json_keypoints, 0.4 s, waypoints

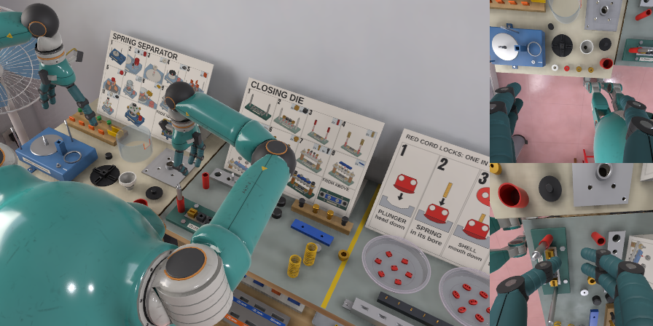R 442 68 949, 2 -2 -100, 100 -1 2, 25, tips 0 -22 146, 12 20 146, -12 21 147. L 309 320 1128, 0 0 -100, 0 -100 0, 126, tips 0 75 145, 12 -74 147, -12 -74 147. Base. Camera -233 -458 1794, 63 33 -70, 49 -87 3
{"right": {"points": [439.6, 71.2, 1068.6, 419.1, 68.6, 948.3, 464.3, 68.2, 949.1], "thumb": [0.0, -21.7, 145.9], "index": [11.5, 20.5, 146.5], "middle": [-11.5, 20.6, 146.7]}, "left": {"points": [308.7, 320.5, 1247.8, 309.2, 247.3, 1127.9, 309.0, 393.4, 1127.7], "thumb": [0.0, 75.1, 145.4], "index": [11.5, -74.0, 146.6], "middle": [-11.5, -74.0, 146.6]}, "base": [0.0, 0.0, 0.000]}

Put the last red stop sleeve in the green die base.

{"right": {"points": [502.4, 66.2, 1019.1, 480.6, 65.4, 898.9, 525.9, 65.3, 899.3], "thumb": [0.0, -21.0, 145.8], "index": [11.5, 20.6, 146.4], "middle": [-11.5, 20.1, 146.7]}, "left": {"points": [308.7, 320.7, 1247.9, 309.2, 247.4, 1128.1, 309.1, 393.5, 1127.8]}, "base": [-0.1, -0.2, 0.000]}
